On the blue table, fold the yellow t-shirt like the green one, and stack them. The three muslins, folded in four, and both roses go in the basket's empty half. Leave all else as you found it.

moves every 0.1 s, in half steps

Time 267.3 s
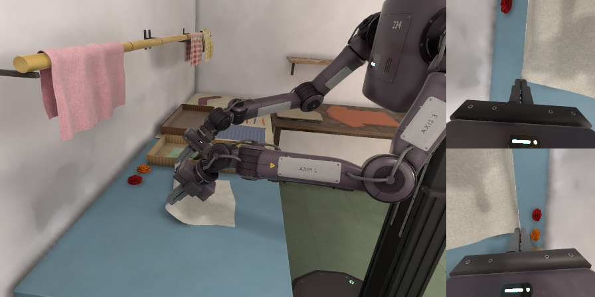C524 R465618479434573483426433497002e585560518 L468619420433573511574567503002e587568377

R516504500 L515502501
R525506500 L523506501
R529510501 L529510501
R529510501 L531510501
R529510501e519512502 L531510499
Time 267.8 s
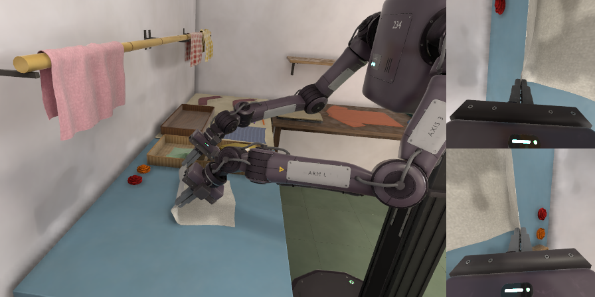C524 R471621479434573483426433497002e590563520 L474621420433573511574567503002e591569375

R531510501e521512501 L529510501
R531510501 L529510501
R529508501 L531508499
R531506501 L531508501
R531504501 L531506501
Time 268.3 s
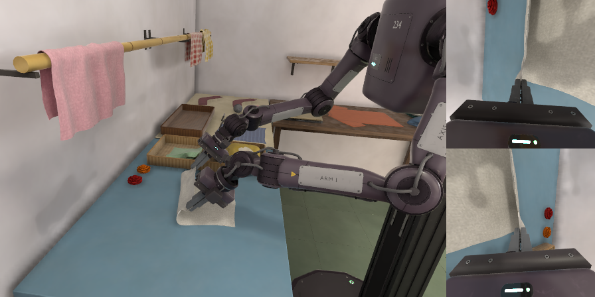C524 R479624480434573483426433497002e597566523 L482624421433573511574567503002e597570372

R531506501 L531506501
R531508501 L531506501
R531506501 L531506501
R531506501 L531506501
R531506501 L531506499
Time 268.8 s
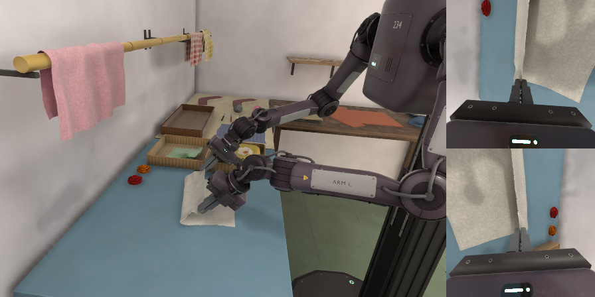C524 R487626480434573483426433497002e603567526 L490626421433573511574567504002e603571368

R531508501 L529506499
R529508501 L529508501
R529510501 L529508501
R531508499500500502500 L529510501
R531508499 L529510499500500502500
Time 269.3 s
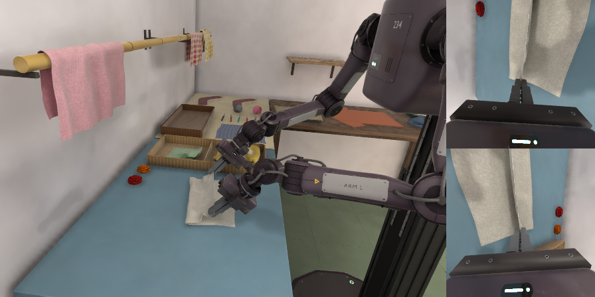C524 R495628480434573483427432497002e610568529 L498628421433573511574567504002e608571365

R529508501 L531508501
R529510501500500502500 L531508501
R529510501 L529510501499500502500e518502498
R529510501 L527510502
R529510501500500502500 L529512501
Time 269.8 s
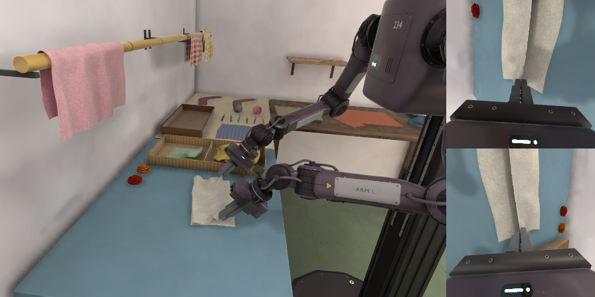C524 R503631480433572483427431497002e616568532 L506631421431572511573569503002e614571363

R525510500 L525510500500500502500
R521508501 L521508501
R515504501 L515504501
R510502500 L510502500
hold
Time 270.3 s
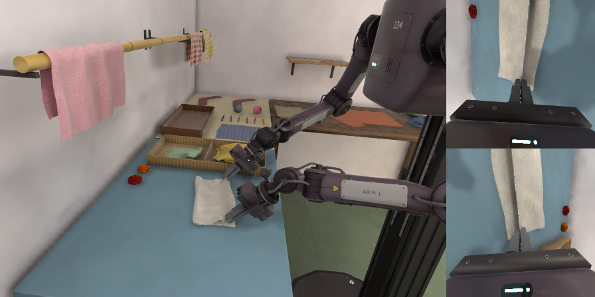C524 R507633480432572483428431497002e619568533 L510633421431571511572569503002e616571362

R504500499
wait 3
R502500501 L504498499
R503500503498500500510 L505498497500500500510
R501496504498500500508 L501498498500500500508
R498494500500500500514 L498496499500500500514
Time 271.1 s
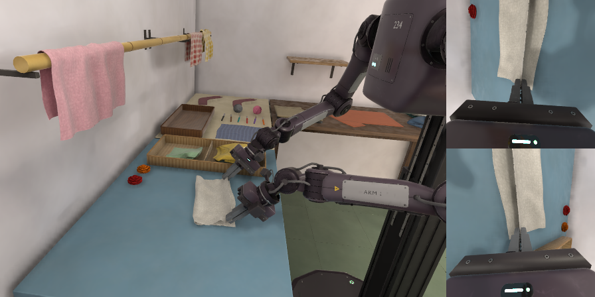C524 R507633481432571483428431497002e620568534 L510633421431571511572569503002e617571362

R496492501 L496494499
R496494499500500500520 L498494499500500500513
R498494500 L500494500
R504494499 L502494501500500500506
R515494501502500500500 L513494501500500498500
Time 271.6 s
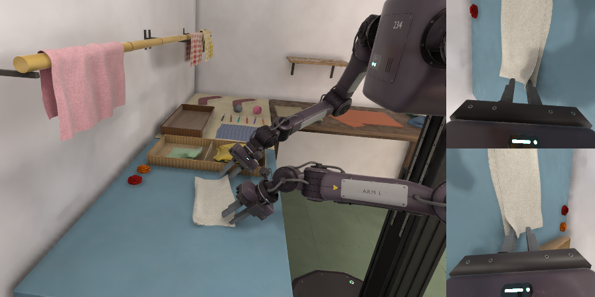C524 R506632481432571483428431497022e619568534 L509632421431571511572569503024e616571362

R523494501501500498504 L523494501
R527494500 L527494502501500498500
R527494500499500496500 L527494500501500496503
R523492501501500494500 L522490499501500494500
R516486500501500494500 L518488500500500492500
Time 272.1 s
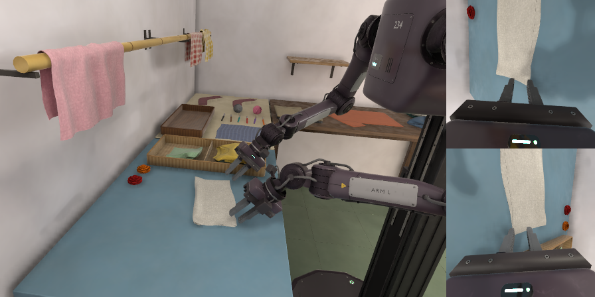C524 R512630481435574483426433497026e623567536 L515630421434574511575566504027e620570359

R514482499500500490500 L512482499500500492500
R512478497501500487504 L510478498500500490500
R509476496501500487500 L512478497501500487500
R510478498499500488505 L512478499501500487504
R510476498499500488500 L510476500501500487500
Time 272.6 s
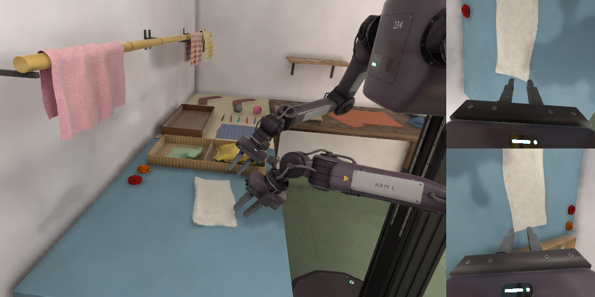C524 R515625481443580483419442497031e623567536 L518625421442580511581558504027e622570360

R512478497501500487500 L510476498499500488500
R510478498502500489500 L510480498500500490500
R508482498500500492500 L508484498500500492500
R506488499501500494500 L506486499501500494500
R504492501 L506490499
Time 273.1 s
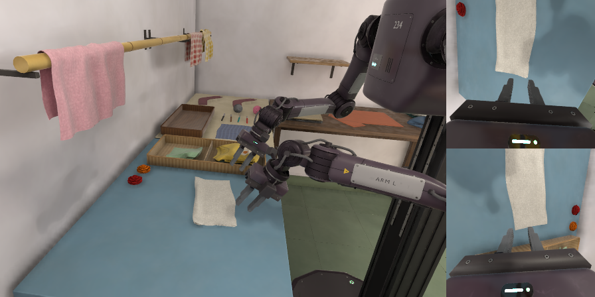C524 R517620480451585484414449496031e622569532 L520620420449585512586551504031e624571364

R502494500
hold
hold
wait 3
L500498500
hold
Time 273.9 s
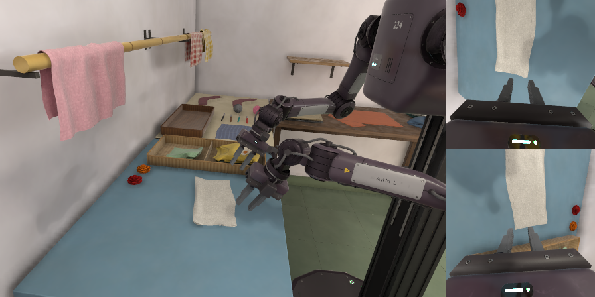C524 R517619480451586484414450496031e622569531 L520619420449586512586550504031e624571364

hold
hold
R512498489499506496503 L500498498499508496503
R522498478499514494508 L497498495499516494508
R533498465498522492500 L495500489498522492500
R541500457495530489512 L494500485495528489506
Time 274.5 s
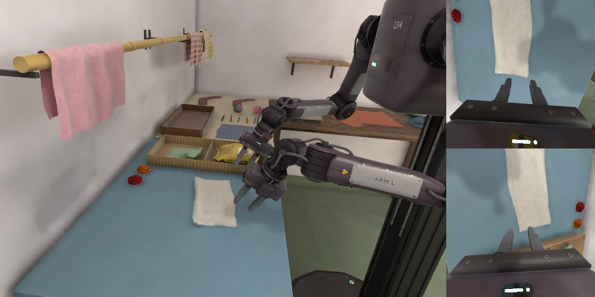C524 R521619476453587488412453506031e623570529 L519619419454588516588547494039e625573371

R546500452495532489500 L494500483495530489500
R544500454497532488504 L494500483497530488505
R544498454497530488500 L494500485497532486500
R544498452497530488505 L495498487495532487504
R544500452497532488500 L495498487495532489500
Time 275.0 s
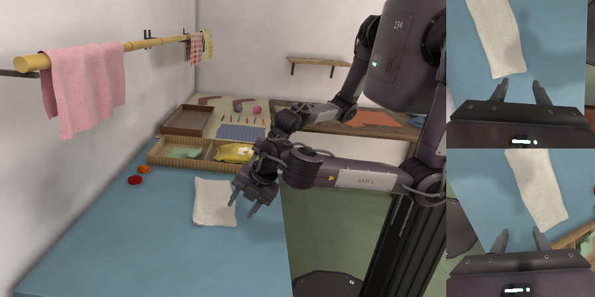C524 R534619463461592498413464534052e622572525 L517620415471593523587536466052e616576392

R543500455496530491500 L497500486497530488500
R528498473497518495500 L498500492498518492500e451490528
R510498491 Le471496480
Le479502456
L502496500e479500446
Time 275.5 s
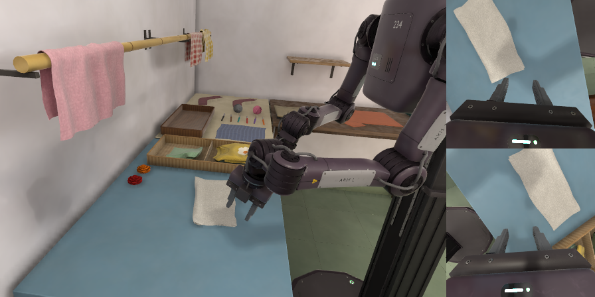C524 R539620456465594501417469547052e619572523 L516620413479594525583531453052e605574395

Le481498439
Le482496434
Le483492430
Le481488429
Le481482429
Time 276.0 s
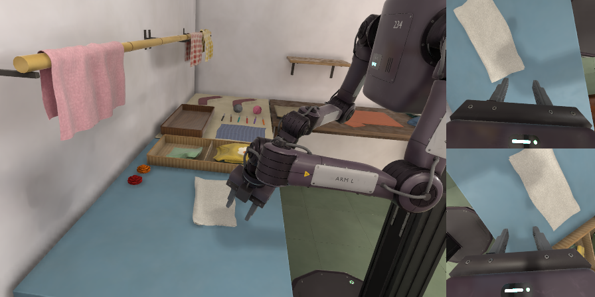C524 R539620456465594501417469547052e619572523 L516620413479594525583531454052e601573377

Le479478431
Le476474434
Le474470436
Le473466441
Le472462445
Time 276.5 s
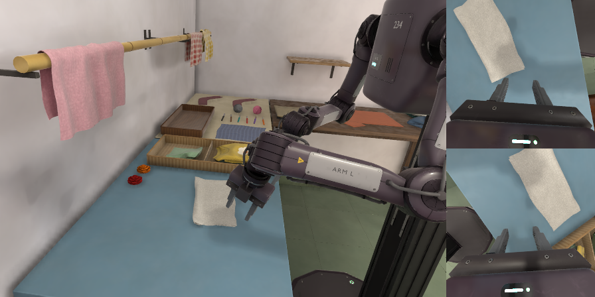C524 R539620456465594501417469547052e619572523 L516620413479595525583531454052e595565359

L502498501e469460450
Le468458454
Le469456458
Le469456464
Le468454469
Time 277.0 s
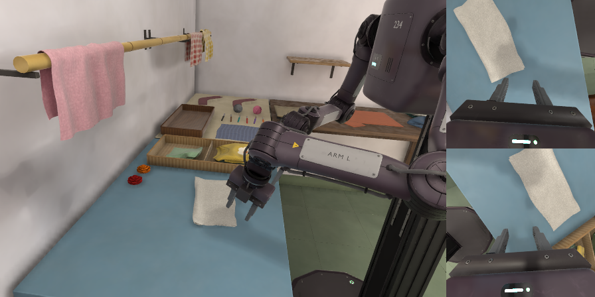C524 R539620456465594501417469547052e619572523 L516620413479594525583531454052e587553346

Le467454473
R510498491500506498504 L501498498500506498504e469462483
R528498473498518492500 L498498490498520492500e469476501
R539500458495528489506 L497498488496528491506e468486514
R538502454495532489500 L504500493494530491500
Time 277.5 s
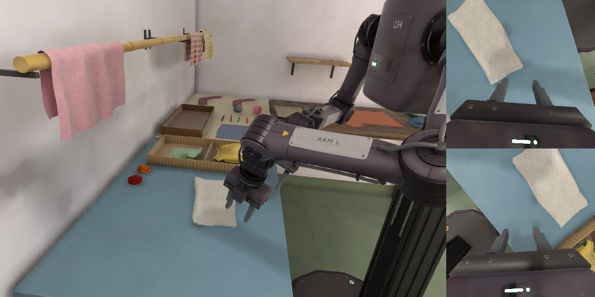C524 R544620451470595503422474557057e617573519 L515620411486596526578526443058e579544343

R533504457494532491500 L512504499490532494500
R527508458492530492500 L520508507489532497500
R524510461492530492500 L526510512487530497500
R524510461492532492500 L526510514487530497500e474492519
R521510460490532492500 L526510514487530499500e469482516
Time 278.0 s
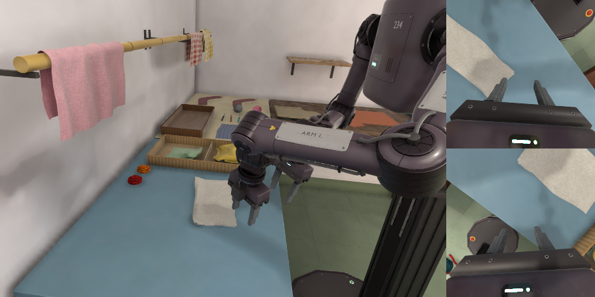C524 R551622439480598504442484580058e615574510 L520622412497598518558516420058e573543348

R521510460490530492500 L526508512487530499500e469480518
R521510460492530492500 L526508512487530499500e470482522
R521510460492532492500 L526510512487530499500e469484524
R520510462490530492500 L524510513487528499500e469484524
R519508467492524494500 L519506512489526498500e471482524
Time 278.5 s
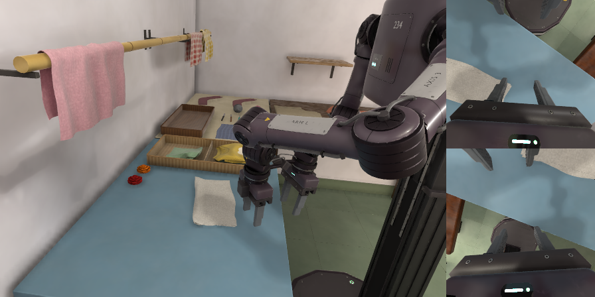C524 R556625428489599501467496594058e616575500 L527626415502600506533505406058e565538352

R515506476495520495500 L516504508491520498500e476482520
R510504483495514497500 L514502505494514499500e483488514
R507502488496508499500 L507502504496508499500e490492509
L505500503
hold
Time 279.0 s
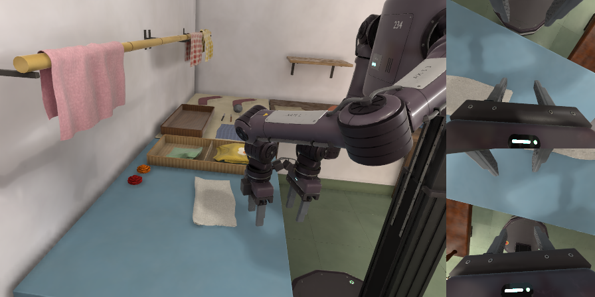C524 R558627423491600498478500598058e617575496 L529627417504600501522500402058e561535355

R503498503500500500500
hold
hold
hold
L503498503
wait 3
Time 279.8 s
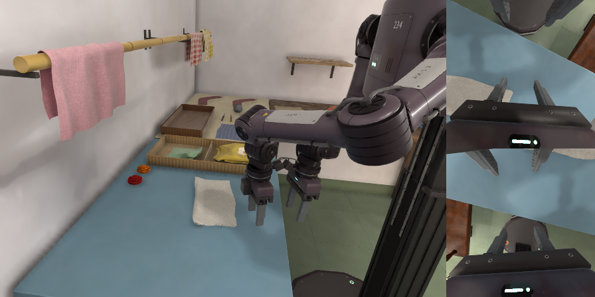C524 R559626423491600498478500598058e617575496 L529627417504600501522500402058e561535356

B502500498
B509500494
R500500502 B519499486
B529499479
L495502503500500500500 B537498473
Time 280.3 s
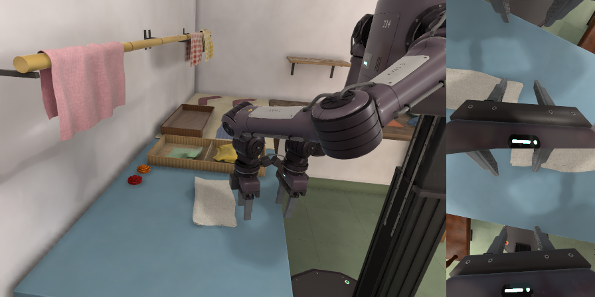C524 R548626428491600499483500599058e612575498 L519626423504600501517500401058e550535360

B543498469
B546497467
B546497466
B544497467
B540498470
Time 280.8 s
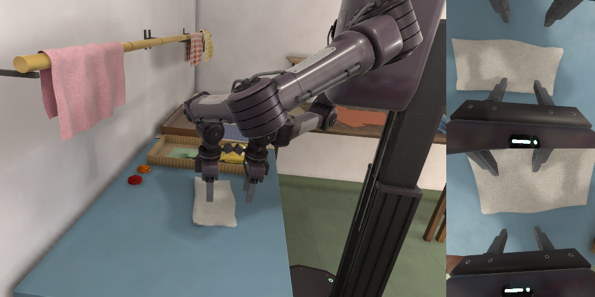C524 R523626444491600500496500600058e595575505 L493626443503600500504500400058e516535376

B533499477
B524500483
B514499490
hold
hold
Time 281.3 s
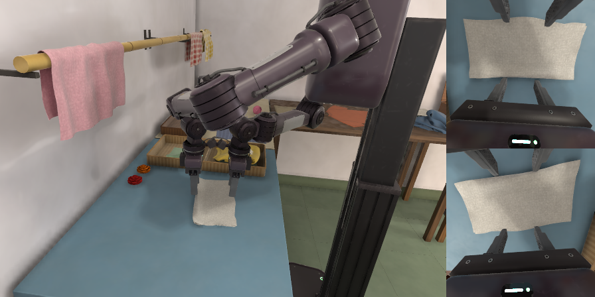C524 R514627451491600500500500600058e587575510 L484626451504600500500500400058e501535384

hold
hold
hold
hold
hold
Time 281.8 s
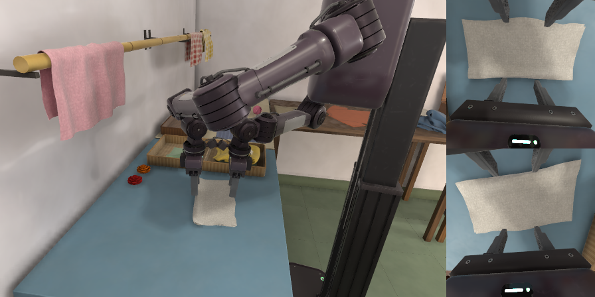C524 R513627451491600500500500600058e587575509 L483627451504600500500500400058e502535384

R506498501
hold
hold
R500502502 L502502501
R500506502500500498500 L502506501
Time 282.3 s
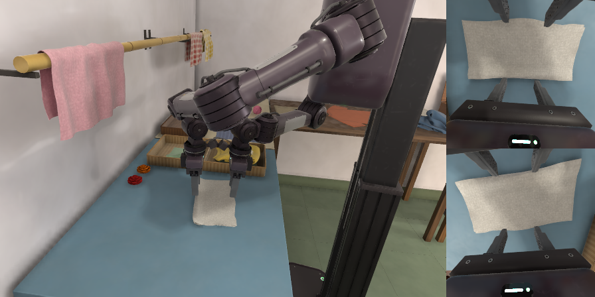C524 R514627451491600500500500600058e587575509 L484627451504600500500500400058e502535384

R502512501499500496500 L502512501500500502500
R502514501499500496500 L504514501499500504500
R502516501501500496500 L506516501
R503516503 L505516503500498502500
R501516504500498498500 L504516501500498502500
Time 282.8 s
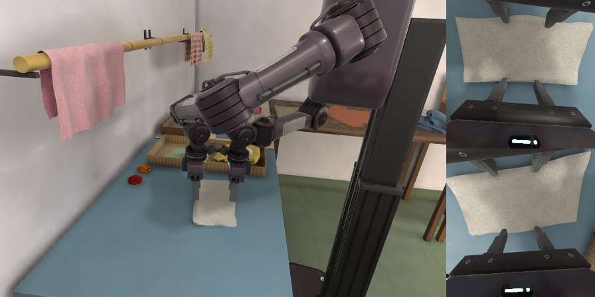C524 R514632451495600500500500600058e587575507 L484632451502600500501500400058e502537384

R501516504499498496500 L504516499499500504500
R500516502 L502516501
R502514500 L502514501
R502514501 L502512501
R502512501 L502512501
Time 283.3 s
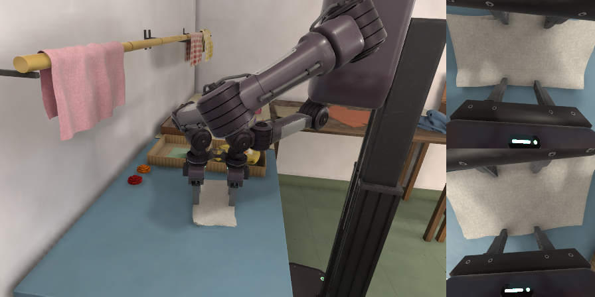C524 R514636451497600500499500600058e588575505 L484636451500600500501500400058e503539385

R502508501 L504508501
R502504501 L504504501
L502502500
L502502500
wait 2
R503504503500500498495 L502502501500500500496
